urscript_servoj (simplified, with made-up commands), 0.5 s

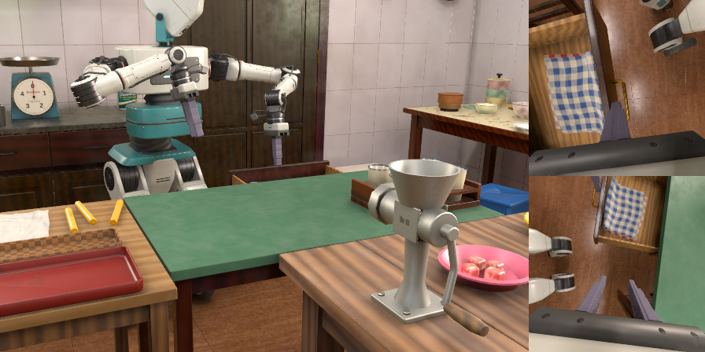R joints 81 32 -67 119 -99 99 5, 414 -70 893, 21 16 -96, 96 -22 17, 50. L joints 69 69 -85 122 69 -75 -48, 399 290 722, 15 -3 -99, -96 22 -15, 0. Torso joints 248. Base. Camera 1995 -970 1240, -77 58 -26, 60 80 1
right: servoj([1.4188, 0.5644, -1.1663, 2.0788, -1.7263, 1.7285, 0.0824])
right: rq_move(154)
left: servoj([1.2006, 1.2081, -1.4902, 2.1295, 1.2115, -1.3076, -0.8341])
left: rq_move(255)
set_torso([0.248])
set_base([0.000, 0.000, 0.0000])

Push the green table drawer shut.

right: servoj([1.4151, 0.5659, -1.1678, 2.0696, -1.7274, 1.7249, 0.0721])
left: servoj([1.1967, 1.0045, -1.4459, 1.8529, 1.1261, -1.1953, -0.8909])
left: rq_move(254)
set_base([0.000, 0.000, 0.0001])
